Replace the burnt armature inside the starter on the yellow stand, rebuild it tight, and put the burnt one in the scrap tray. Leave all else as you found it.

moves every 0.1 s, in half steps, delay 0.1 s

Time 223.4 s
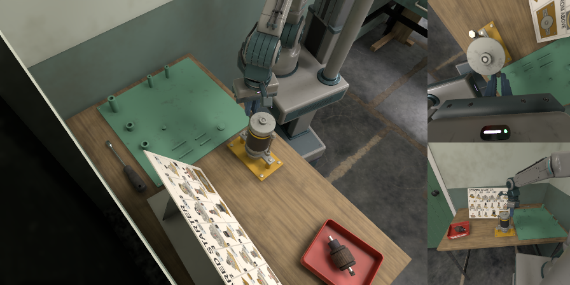C559 R528685386500600500401500485009e559592462

R500500502500504500500
hold
hold
R500500502500500500510
R500500502500500500507
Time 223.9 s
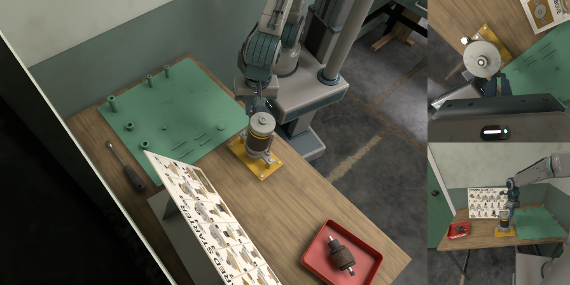C559 R528685386500600500400500496009e559592462

R500496500500496500500
R500478500500486500500
R502458498500472500500
R507456491500458500500
R515466480500448500500
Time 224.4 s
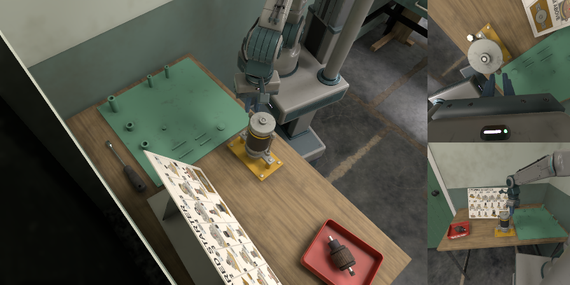C559 R529680386500600500401500485016e560592463

R525482466500442500500
R534494457500440500500e502504469
R535500452502440500500
R537500450500440500500
R537500450500442500500
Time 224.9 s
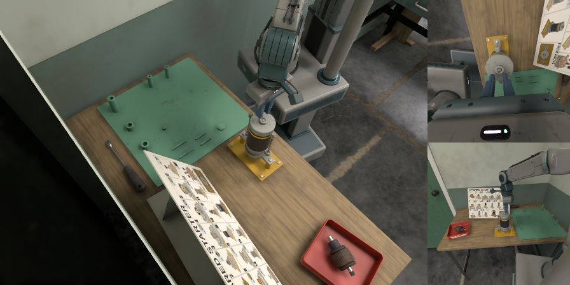C559 R536675377500600500423500436016e560592458

R537500452500448500500
R531506461500466500500
R519514477500482498500
R507524491
R502530498
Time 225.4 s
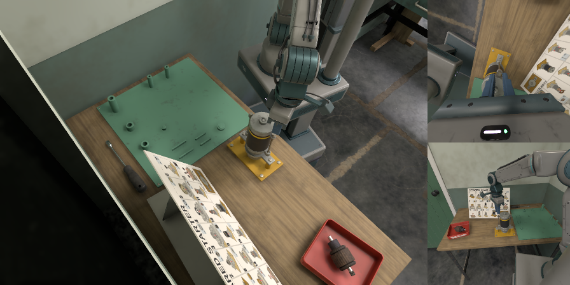C559 R544677366500600501454501411016e559595449

R500530500
R500526500
R498516500
hold
hold
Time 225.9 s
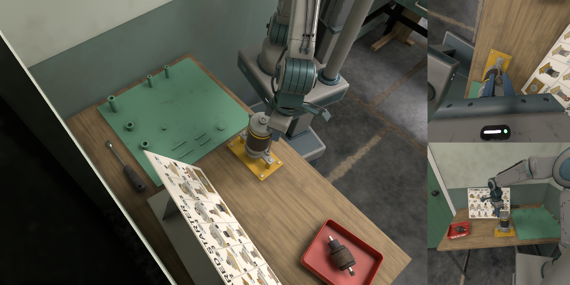C559 R545684365500600500454501411016e559596447

hold
R500500502500500500484
R500500502500506500500
R500500498500538500500
R497500496500572500500
R497500496500588500500
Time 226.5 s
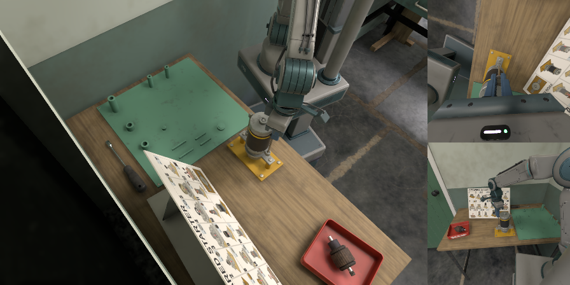C559 R544684365500600500443500418009e559596447

R495500497500592500500
R495500497500590500500
R496500499500582500500
R498500498500552500500
R500500500500514500510
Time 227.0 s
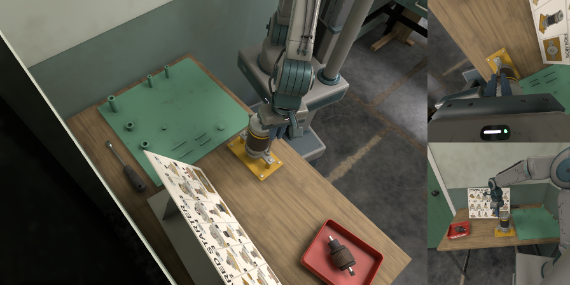C559 R543684365500600500401500486009e560596446

R502500502500458500506
R504500501500410502500
R505498503500390500500
R507498505500386500500
R503500506500384500500
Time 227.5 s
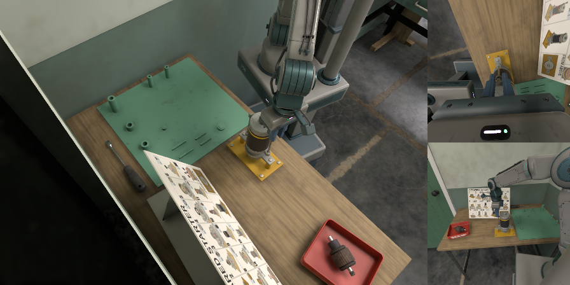C559 R544684365500600500418500442015e560596446

R503500506500400500485
R500500500500482500500
R497500496500570500500
R497500494500608500500
R495500495500614500500
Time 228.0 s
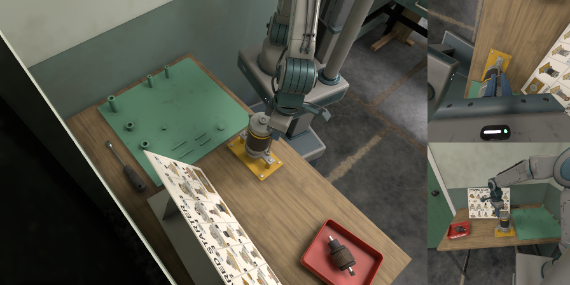C559 R544684365500600500445500416009e559596447

R495500497500612500500
R494500499498602500500
R496500499498564500500
R500500500500518500510
R502500502500460500506
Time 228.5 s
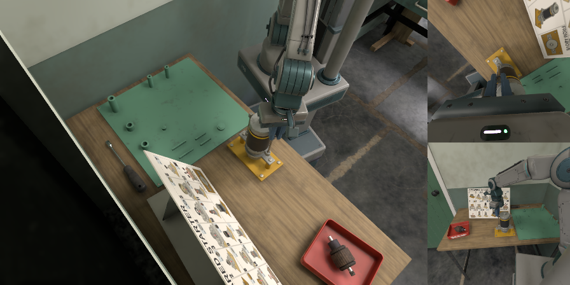C559 R543684364500600500400500492009e560596446

R506500501500410500500
R507500503500388500500
R505500505500386500500
R503500506500386500500
R503500506500402500485
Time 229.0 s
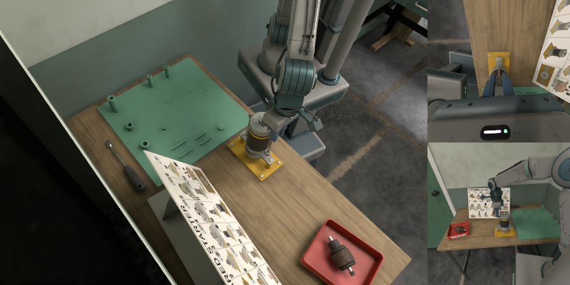C559 R544684365500600500433500426015e559596447

R500500500500482500500
R499500496500568500500
R497500494500608500500
R495500495500614500500
R495500497500612500500
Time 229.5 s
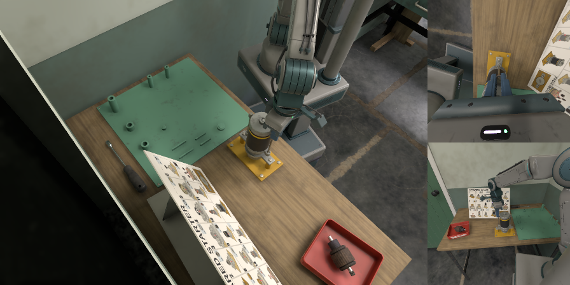C559 R544684365500600500428500430009e559596447

R496500499500602500500
R496500499500564500500
R500500500500518500510
R502500500498460500506
R504500501500410500500
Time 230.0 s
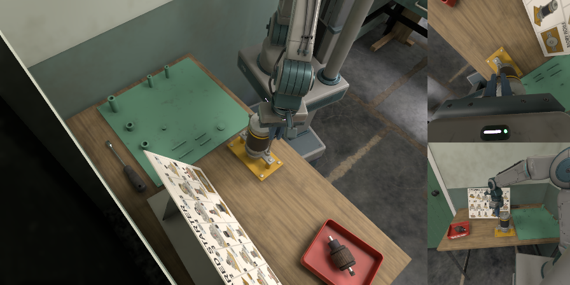C559 R543684364500600500400500492018e560596446

R505500505500388500500
R505500505500386500500
R505498505500386500500
R505498503500402500485
R500500500500482500500
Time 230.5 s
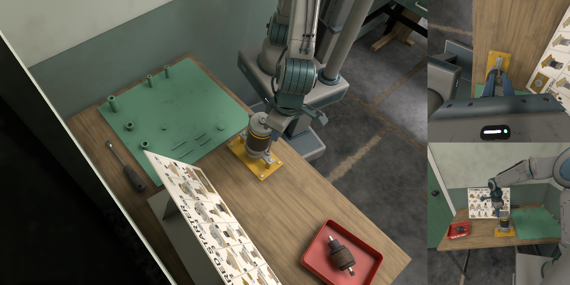C559 R544684365500600500450500413015e558596447

R497500496500568500500
R495500495500608500500
R495500495500614500500
R493500497500612500500
R494500499500602500500
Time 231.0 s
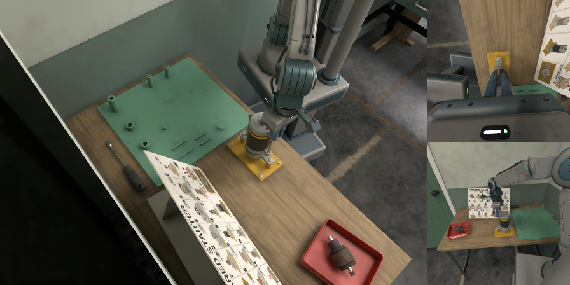C559 R544684365500600500415500447009e559596446

R496500501498564500500
R500500500500518500510
R504500501500460500505
R506500501500410500500
R505500503500388500500
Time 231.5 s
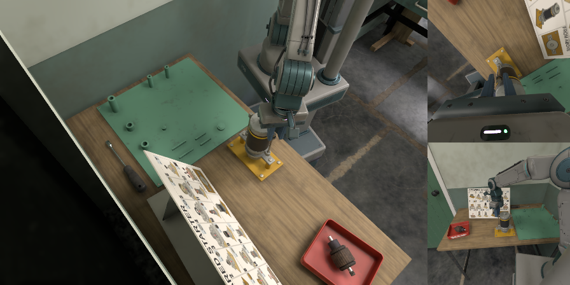C559 R543684364500600500402500481014e560596446

R503500506500386500500
R503500506500386500500
R503498506500400500486
R502500500500482500500
R499500496500568500500
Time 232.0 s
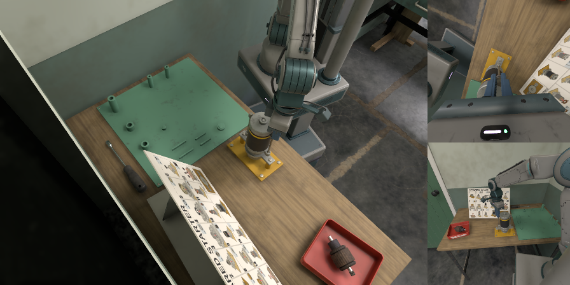C559 R545684366500600500466500406009e558596448

R497500494500608500500
R495500495500616500500
R495500497500612500500
R496500499498600500500
R496500499498564500500
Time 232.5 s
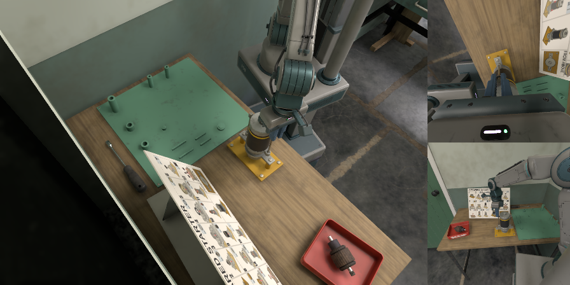C559 R543684365500600501406500466009e559596446

R500500500500520500510
R502500500500460500505
R506500501500410500500
R507500503500388500500
R507500503500384500500
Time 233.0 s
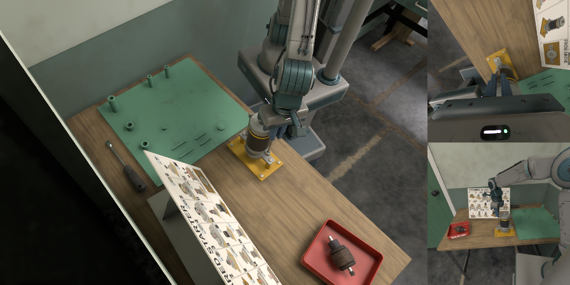C559 R544684365500600500408500462009e559596446

R505500505500386500500
R503500506500402500486
R500500502500482500500
R497500496500568500500
R495500495500608500500
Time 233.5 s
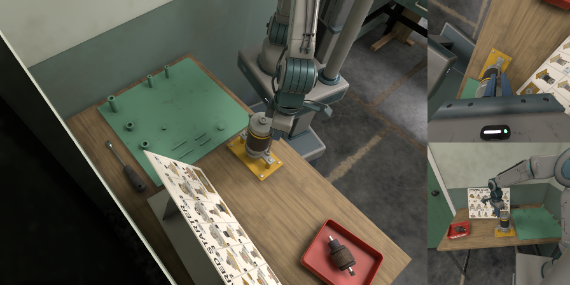C559 R545684366500600500462500408010e558596448

R493500497500616500500
R493500497500614500500
R494500499500606500500
R496500501500566500500
hold
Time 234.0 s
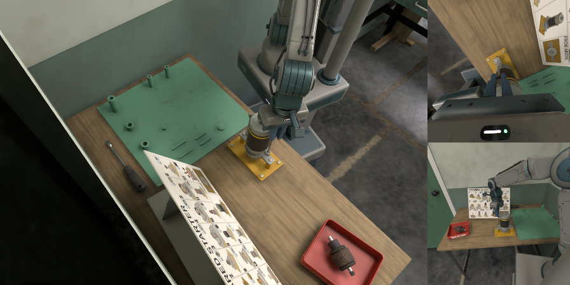C559 R543684364500600500401500485010e560596446

hold
R500500502500500500500
R500500502500492500510
R504500501500452500504
R507500503500410500500
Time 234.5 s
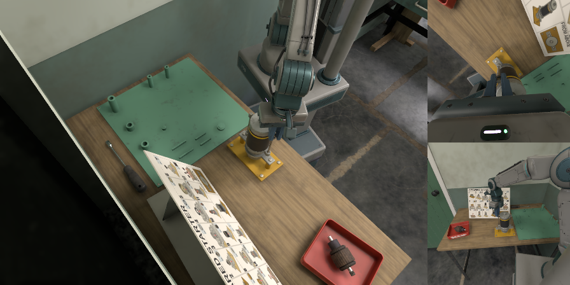C559 R543684364500600500400500493014e560596446

R505498503500390500500
R505498505500386500500
R505500505500384500500
R503500506500400500486
R500500500500482500500
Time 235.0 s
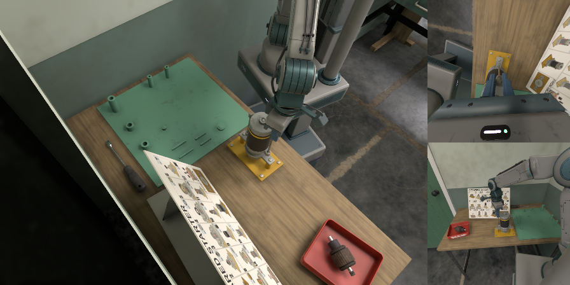C559 R545684365500600500450500413014e558596448

R497500496500570500500
R495500495500608500500
R493500497500614500500
R493500497500612500500e515502494
R494500499500602500500
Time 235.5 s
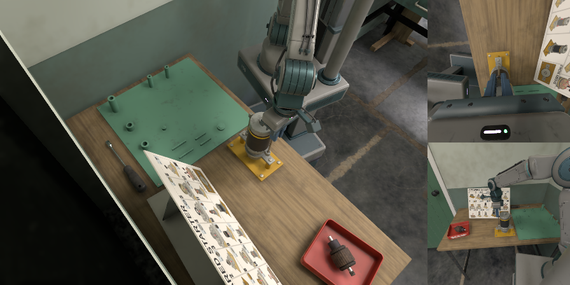C559 R544684365500600500415500447010e559596447

R496500501500564500500
R500500502500518500510
R502500502500460500504
R504500501500410500500
R507500503500388500500
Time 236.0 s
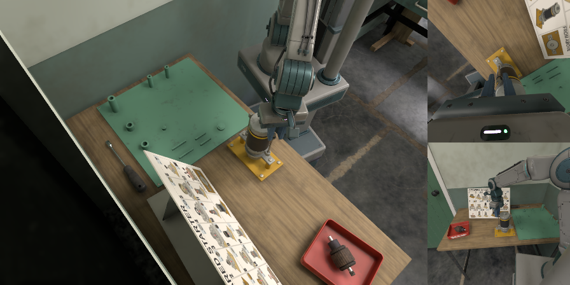C559 R543684365500600500402500481014e561596446

R507498505500386500500
R505498505500386500500
R503500506500400500486
R500500500500482500500
R497500496500568500500
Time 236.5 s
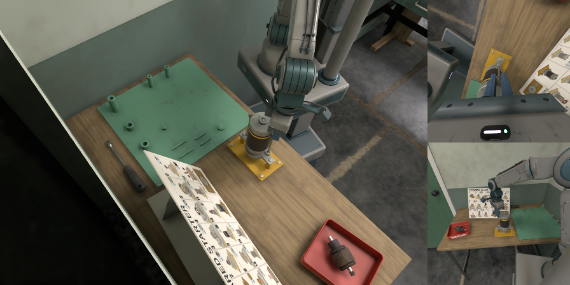C559 R545684366500600500466500406010e559596448

R495500495500608500500
R495500495500616500500
R493500497500612500500
R494500499500600500500
R496500501500564500500
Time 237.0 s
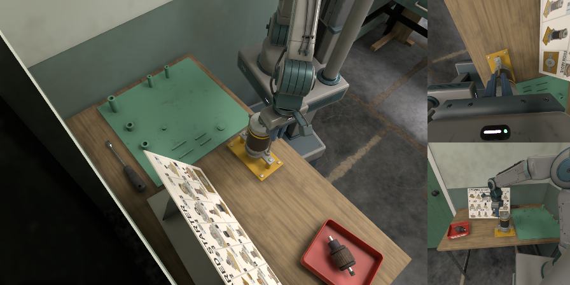C559 R544684364500600500406500466010e560596446

R500500500500520500510
R502500502500460500505
R505500503500410500500
R505500503500388500500
R507500505500386500500
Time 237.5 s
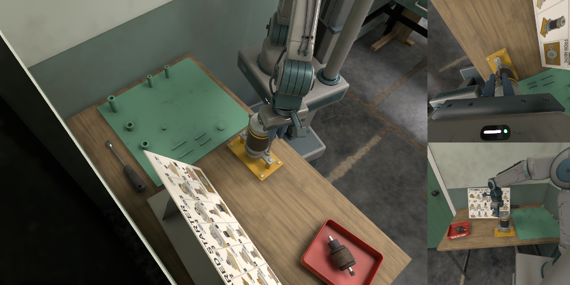C559 R544684365500600500408500461015e560596446

R505500505500386500500
R503500506500400500485
R500500500500482500500
R497500496500568500500
R495500495500608500500
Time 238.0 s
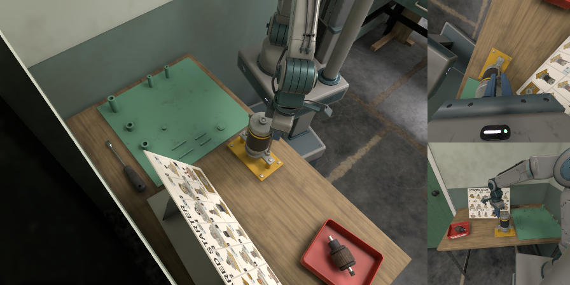C559 R545684366500600500462500408010e559596448

R495500495500616500500
R495500497498612500500
R496500499498600500500
R496500499500564500500
R500500500500520500510
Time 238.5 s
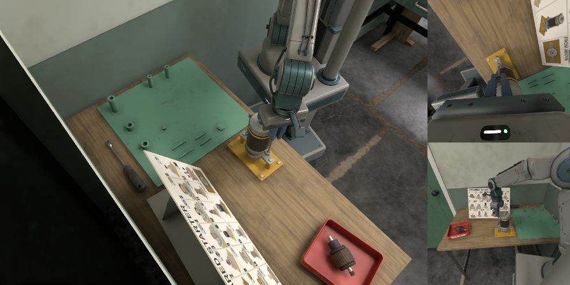C559 R543684365500600500401500483009e560596446

R502500502500460500506
R506500501500410500500
R507500503500388500500
R505500505500384500500
R503500506500386500500
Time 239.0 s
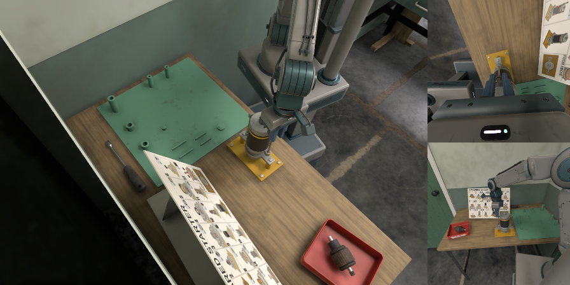C559 R544684365500600500418500442015e559596447

R503500504500402500485
R500498500500482500500
R497498496500568500500
R497498494500608500500
R495498495500614500500
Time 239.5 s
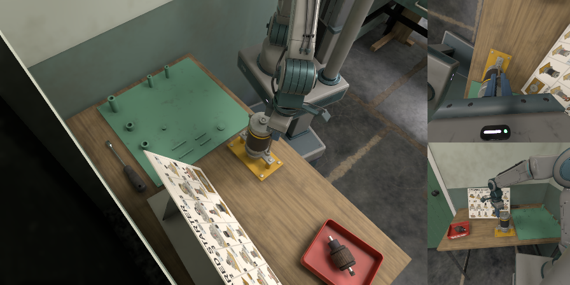C559 R544684365500600500445500416009e559596447

R495498497500612500500
R496498499498602500500
R496498499498564500500
R500498500500518500510
R502498502500460500506
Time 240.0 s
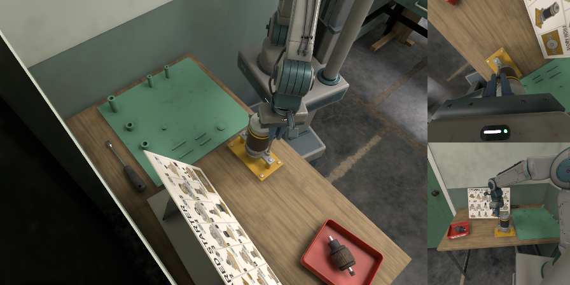C559 R543684364500600500400500492009e560596446

R505500503500410500500
R505500503500388500500
R505500503500386500500
R505500505500386500500
R503500506500402500485
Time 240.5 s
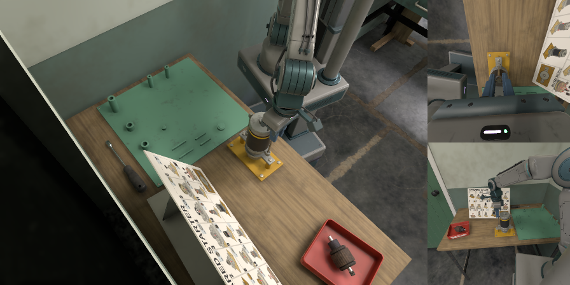C559 R544684365500600500433500426015e559596447

R500500502500482500500
R497500496500568500500
R495500495500608500500
R495500495500616500500
R493500497500614500500
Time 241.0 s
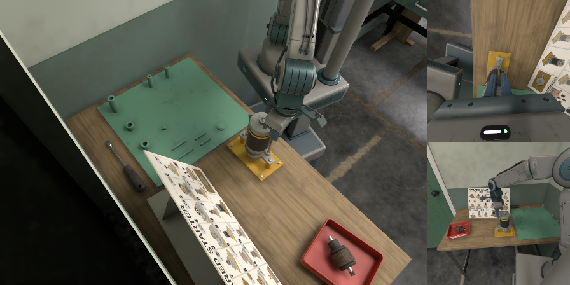C559 R544684365500600500428500430009e559596447

R494500499500604500500
R496500501500566500500
R500500500500524500500
hold
hold
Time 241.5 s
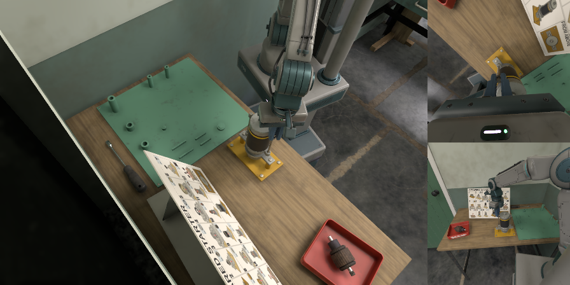C559 R543684364500600500400500496009e560596446

R504500501500452500510
R507500503500404500506
R507500503500386500500
R505500503500386500500
R503500506500386500500
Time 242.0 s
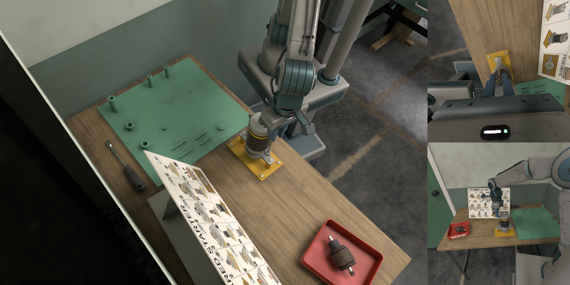C559 R544684365500600500418500442015e559596447

R503500506500400500485
R500500502500482500500
R497500496500568500500
R495500495500608500500
R495500495500616500500
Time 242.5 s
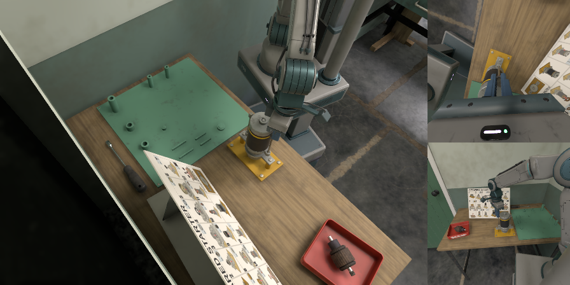C559 R544684365500600500445500416009e558596447

R493500497500612498500
R494500499500600500500
R496500501500564500500
R500500500500520500510
R502500502500460500505
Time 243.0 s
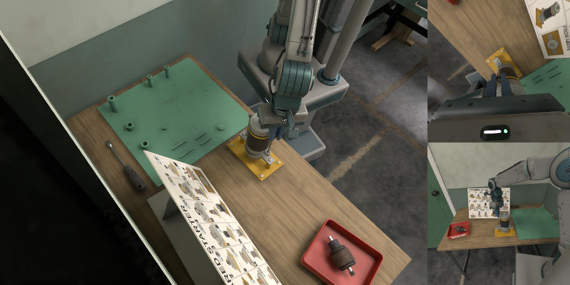C559 R543684364500600500400500492009e560596446

R507500503500410500500
R505498503500388500500
R505498503500384500500
R503500506500386500500
R503500506500402500486
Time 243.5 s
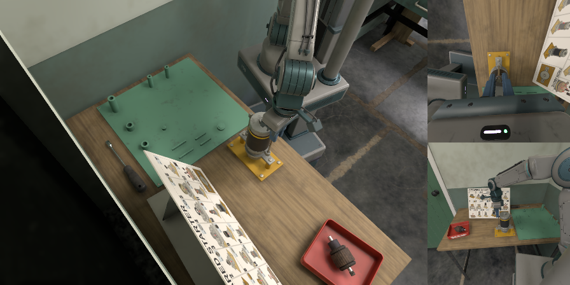C559 R544684365500600500433500426014e559596447

R500500502500482500500
R497500496498568500500
R497500494500608500500
R495500495500614500500
R495500497500612500500
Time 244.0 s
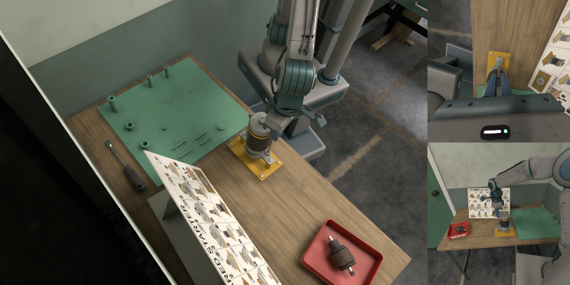C559 R544684365500600500428500430009e559596447

R496500499498602500500
R496498499498564500500
R500498500500518500510
R502500502500460500506
R505500503500410500500
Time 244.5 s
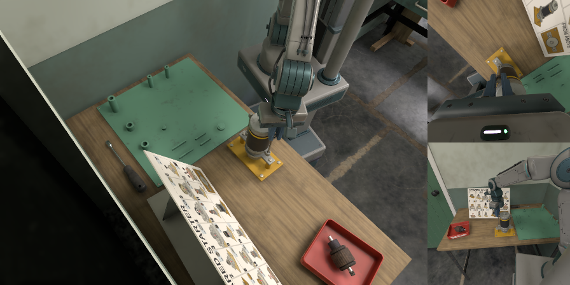C559 R543684364500600500400500492019e560596446

R505500503500388500500
R505500503500386500500
R505500505500386500500
R503500506500402500485
R500500502500482500500
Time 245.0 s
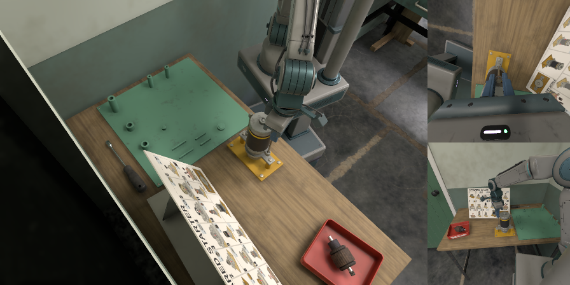C559 R544685365500600500450500413015e558596447

R497500496500568500500
R495500495500608500500
R495500495500614500500
R493500497500612500500
R494500499500602500500
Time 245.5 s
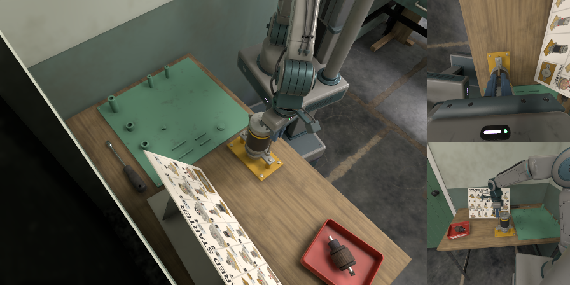C559 R544685365500600500415500447009e559596447

R496500501500564500500
R500500500500518500510
R502500502500460500505
R507500503500410500500
R507500503500388500500
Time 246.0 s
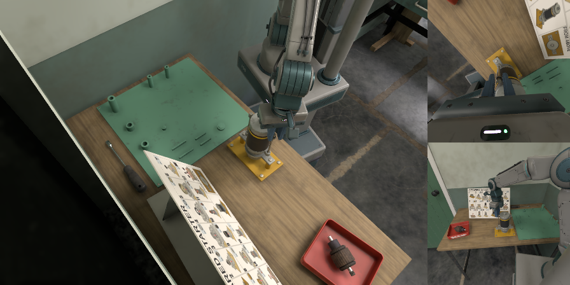C559 R543685364500600500402500480014e560596446

R505498503500386500500
R503498506500386500500
R503500506500402500486
R500500502500482500500
R497500496500568500500
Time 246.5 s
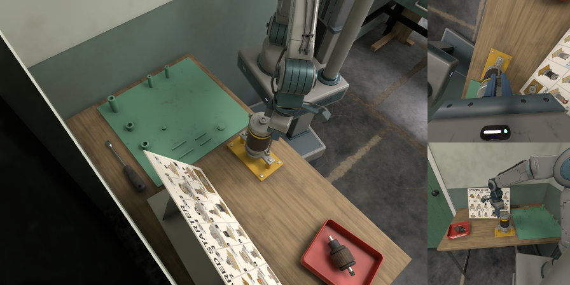C559 R545684366500600500465500406009e558596448

R497500494500608500500
R495500495500614500500
R495500497500612500500e515500494
R496500499500602500500
R498500498498564500500
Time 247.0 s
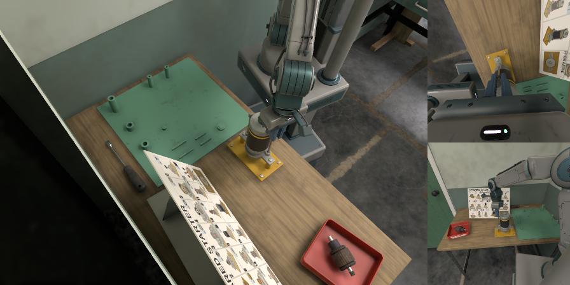C559 R543684365500600500406500466009e560596446

R500500500500518500510
R502500502500458500505
R506500501500410500500
R505500503500390500500
R505500505500386500500
